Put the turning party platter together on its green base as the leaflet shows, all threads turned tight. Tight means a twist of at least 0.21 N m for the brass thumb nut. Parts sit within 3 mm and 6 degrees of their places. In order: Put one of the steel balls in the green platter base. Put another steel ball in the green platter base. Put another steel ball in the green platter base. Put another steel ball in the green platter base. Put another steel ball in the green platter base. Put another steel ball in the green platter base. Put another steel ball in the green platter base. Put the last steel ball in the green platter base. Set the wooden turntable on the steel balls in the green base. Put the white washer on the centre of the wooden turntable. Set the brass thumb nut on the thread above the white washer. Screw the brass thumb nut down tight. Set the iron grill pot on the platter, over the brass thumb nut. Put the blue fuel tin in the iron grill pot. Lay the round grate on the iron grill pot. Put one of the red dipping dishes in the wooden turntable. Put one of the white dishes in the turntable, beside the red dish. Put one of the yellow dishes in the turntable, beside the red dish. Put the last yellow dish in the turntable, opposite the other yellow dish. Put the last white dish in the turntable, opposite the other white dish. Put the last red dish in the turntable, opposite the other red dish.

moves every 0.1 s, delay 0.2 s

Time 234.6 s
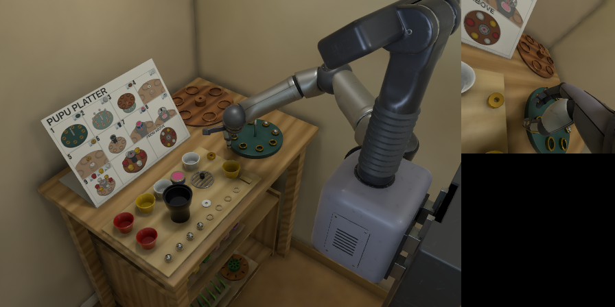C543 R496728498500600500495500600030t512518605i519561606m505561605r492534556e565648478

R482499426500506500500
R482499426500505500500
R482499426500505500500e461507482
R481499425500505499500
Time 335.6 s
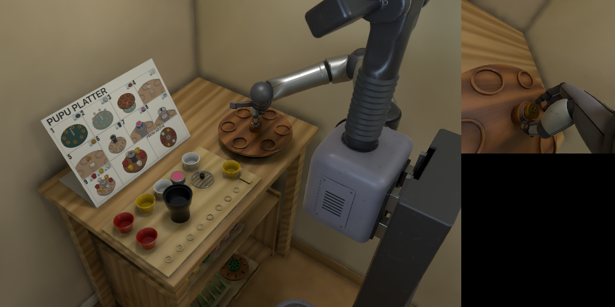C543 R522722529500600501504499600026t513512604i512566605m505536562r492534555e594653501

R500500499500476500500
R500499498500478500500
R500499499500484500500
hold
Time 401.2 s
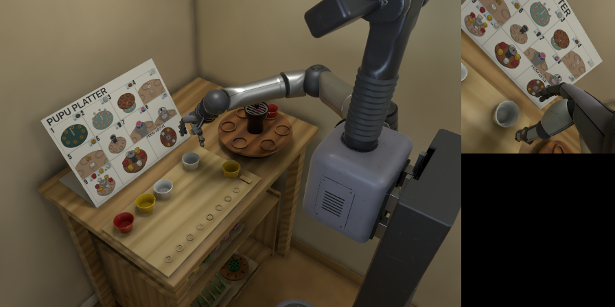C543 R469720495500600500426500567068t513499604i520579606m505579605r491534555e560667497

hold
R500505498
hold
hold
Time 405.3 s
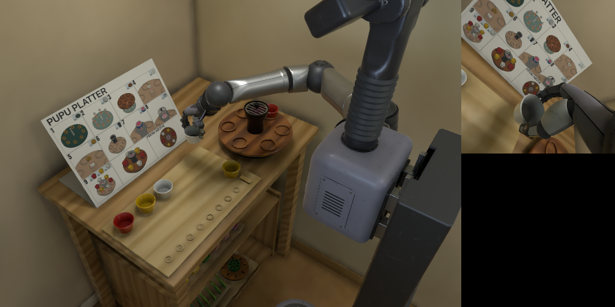C543 R477702498500600500428500570048t513509604i520570606m505569605r491536547e568659501

R568492527500504500500
R568494527500504500500
R568494527500504500500
R568494527500504499500
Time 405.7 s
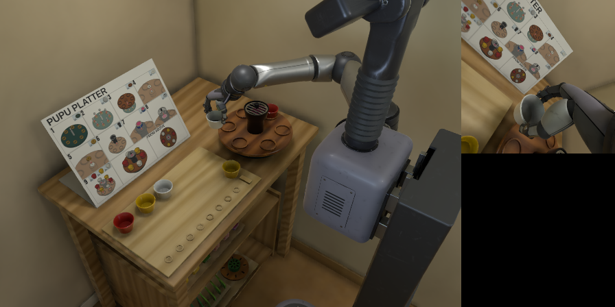C543 R497698506499600500431500572048t513509604i520570606m505569605r491536547e589655502

R568494527500504499500
R568495527500504499500
R568496528
R568499528500503500500
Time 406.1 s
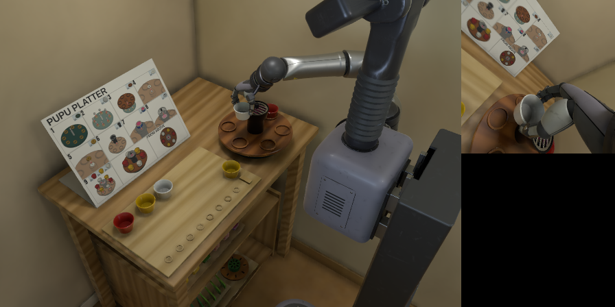C543 R518697515500600500434500575048t513509604i520570606m505569605r491536547e610652496

R565505527500503500500e551486464
R554522522500504500500
R541541516
R526556510500503499500
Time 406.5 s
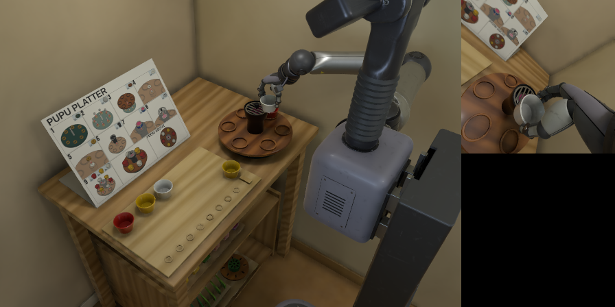C543 R537697522500600500436500577048t513509604i520570606m505569605r491536547e626648486

R515560506
R507553502
R503541500
R501526499
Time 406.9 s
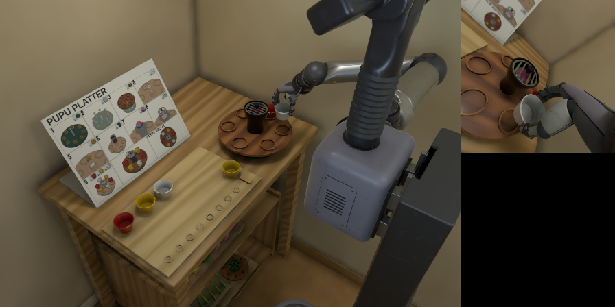C543 R545715526500600500438500579048t513509604i520570606m505569605r491536547e628648485

hold
hold
hold
hold
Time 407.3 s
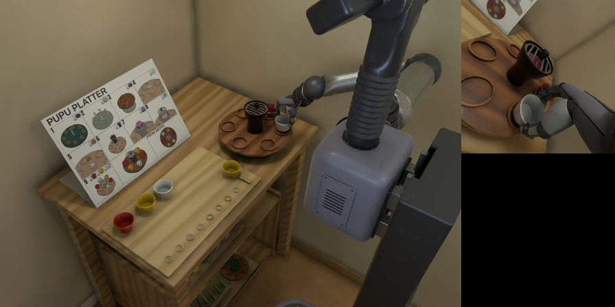C543 R546722526500600500438500579048t513509604i520570606m505569605r491536547e626649486

R499499499
hold
hold
hold
R498499500
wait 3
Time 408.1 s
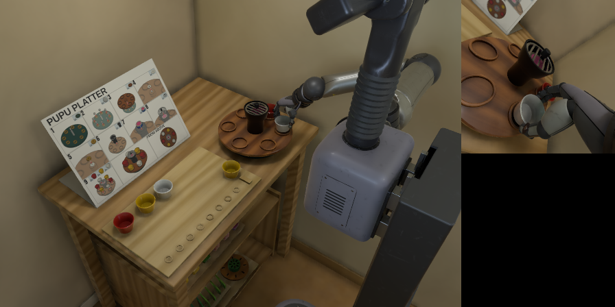C543 R546722526500600500438500579048t513509604i520570606m505569605r491536547e626649486

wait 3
R500500499
R501502499
R501504499
R500505499
R499506499
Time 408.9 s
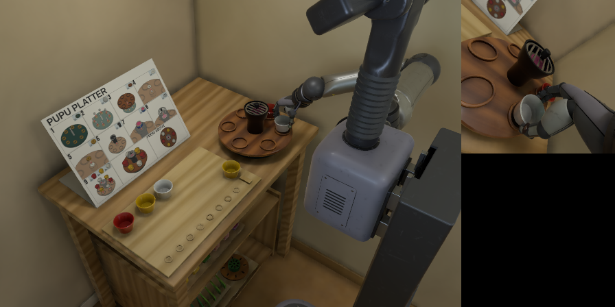C543 R546723526500600500438500579048t513509604i520570606m505569605r491536547e626649486

R499506499
R499506499
hold
hold
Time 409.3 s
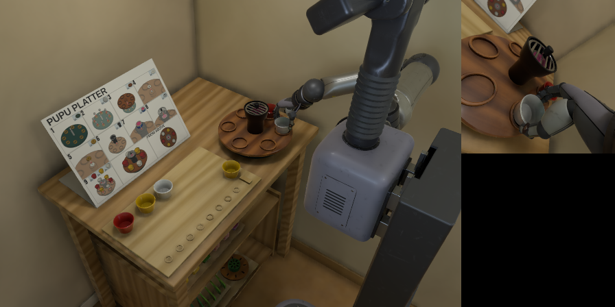C543 R546724526500600500439500579048t513509604i520570606m505569605r491536547e625649487

hold
Rt499512499i501495500
hold
hold
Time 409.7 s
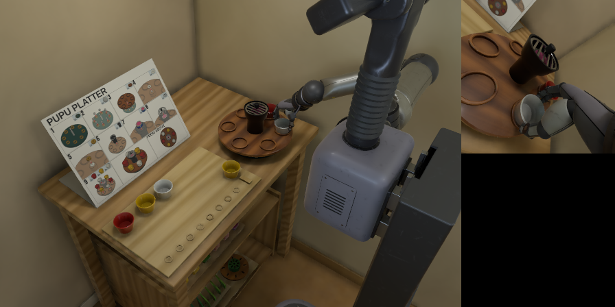C543 R546725526500600500438500579048t512509604i520570606m505569605r491536547e625650487

hold
hold
Rt502512499i499495499
R500500499t501507500i499497500m500496499
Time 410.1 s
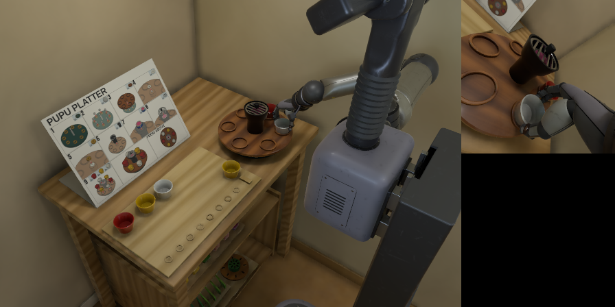C543 R546725526500600500438500579048t511509604i521570606m505569605r491536547e625650487

R500501499t500501500i500499500m500499500
R500502499t500499500i500501500m500501500
Rt500498500i501503500m500503500
Rt500497500i500504500m500504500
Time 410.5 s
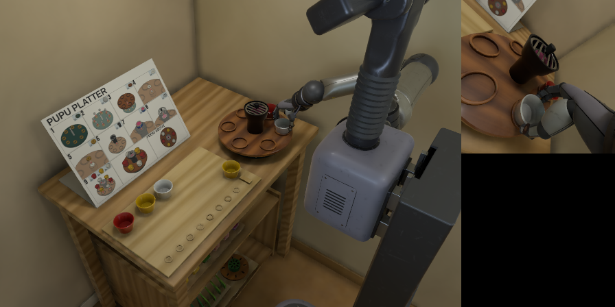C543 R546725526500600500438500579050t511508604i521571605m505569605r491536547e625650487

R499500500t500494500i500506500m500507500r500499501
R499497500t501492500i499507500m500508500r500499504
R499493500
R499484499r500499505
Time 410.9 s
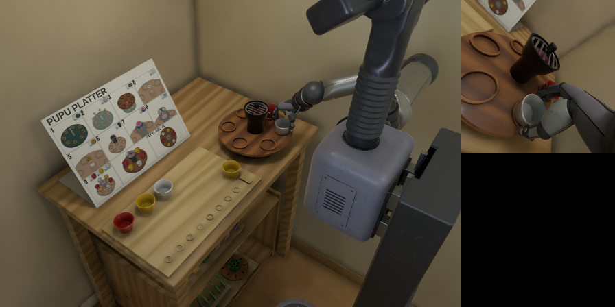C543 R546726526500600500438500579059t511504605i521576606m505575606r491535547e625650487

R499471499r500499505
R499457498
R498445497r500500503
R495436495
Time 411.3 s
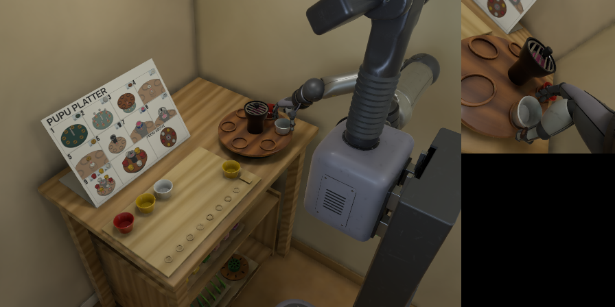C543 R546721526500600500439500579068t512499604i520580606m505579605r491534553e627649485

R490433490500501500500
R483442483
R472466472500502500500
R462492463500502500500
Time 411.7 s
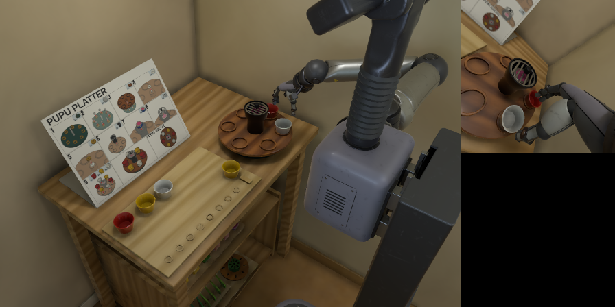C543 R543700524500600500439500579068t512499604i520580606m505579605r491534555e629648483

R456514458500503500500
R453525456e459512529
R453530455500502500500e452517528
R453532454500502500500e447522527
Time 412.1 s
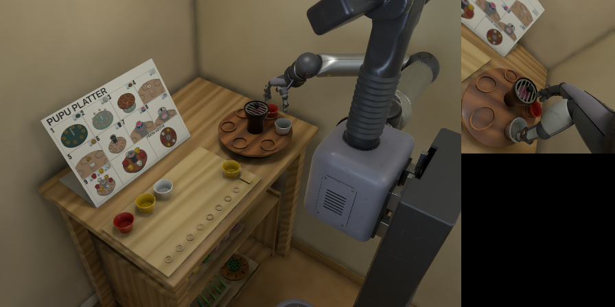C543 R533699514500600500441500581068t512499604i520580606m505579605r491534555e621649490

R453532454500502500500e441526524
R453532454500502501500
R453533454500503501500
R455534456
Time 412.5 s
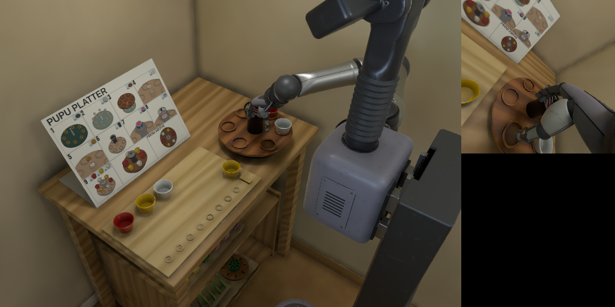C543 R519708501501600500443500582068t512499604i520580606m505579605r491534555e603656499

R460537460500502500500
R468538468
R479536478
R489529488
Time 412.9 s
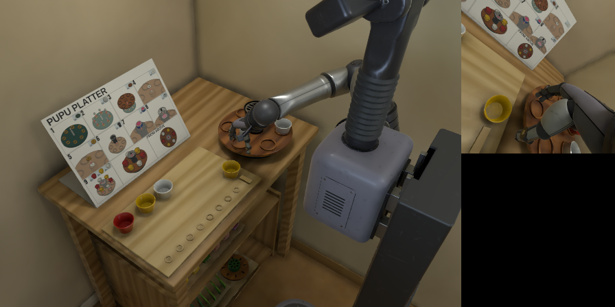C543 R504721487500600500445500583068t512499604i520580606m505579605r491534555e584665501

R495518494
hold
hold
hold
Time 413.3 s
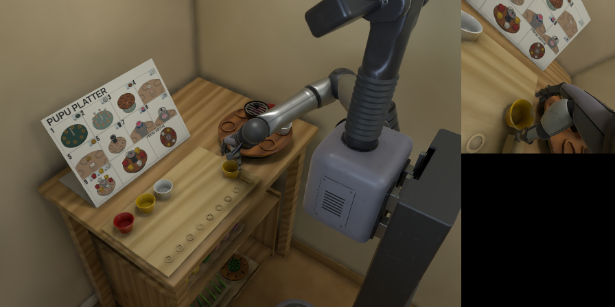C543 R501728484500600500445500583068t512499604i520580606m505579605r491534555e580669500

hold
hold
hold
R501499499
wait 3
R500508499t500503500i500498500m500498500e501507498
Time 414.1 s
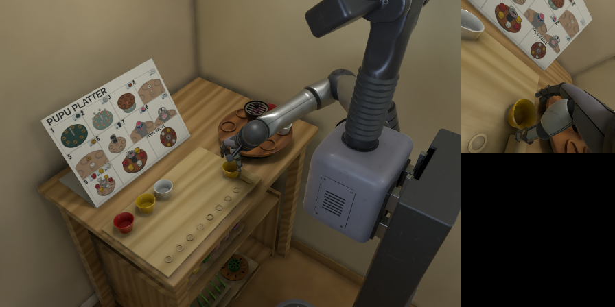C543 R501729484500600500445500583068t512499604i520580606m505579605r491534555e580669500

R500516499t500505500i500496500m500495500
R500520499t500505500i500496500
R499517500t500505500i500496500m500495500
Rt500505500i500496500m500495500
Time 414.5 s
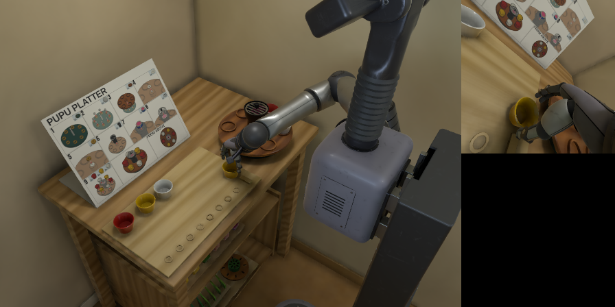C543 R501732484500600500445500584061t512503604i520576606m505575605r491534555e580671499

R500505499t500505500i500496500m500495500
Rt500505500i500496500m500495500
Rt500504500i500496500m500495500
Rt500499500i500496500m500500499
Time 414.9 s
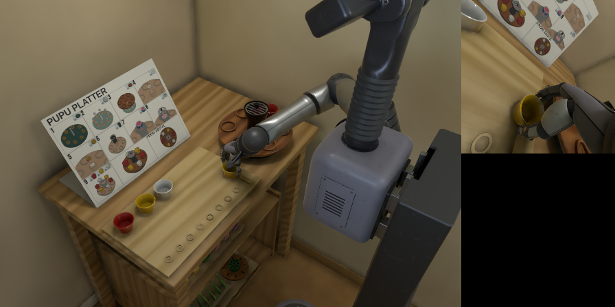C543 R501735484500600500445500584051t513507604i520572605m505571606r491534555e579672499

Rt500502500i500500499m500499500
Rt500507500i500499500m500497499r500500499
Rt501512499i500497500m500495499r500500497
Rt501513499i499495500m500494499
Ri499493500m500493499
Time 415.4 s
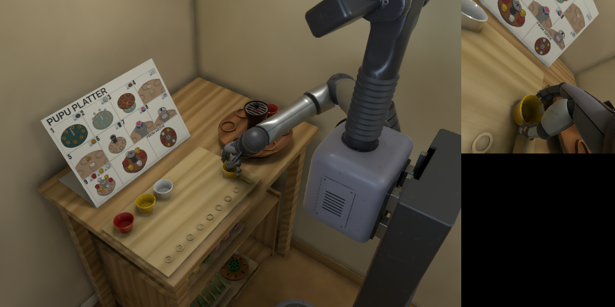C543 R501735484500600500445500583049t513509604i520571605m505570605r491534554e580672499

Rm500492499r500500498
Rr500500498
R499498499t500512499m500493499r500500498
R499489499r500500498
R499476499
